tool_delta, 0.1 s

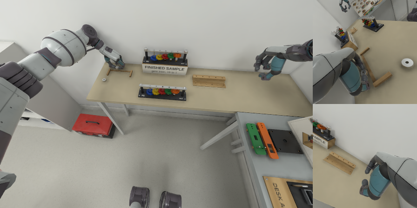R 475 380 411, 0 100 -1, 11 1 99, 11, tips 24 36 133, 26 80 135, 9 54 93. L -279 572 675, 4 100 8, -98 2 19, 8, tips 24 -37 133, 26 -77 135, 9 -54 87. Base. Camera 577, 0 84 54, 100 0 0

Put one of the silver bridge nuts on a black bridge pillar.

R500500500500500500501t500500500i500500500m500500500 L504485481500500497492t501493498i501508497m500500496 B500500500
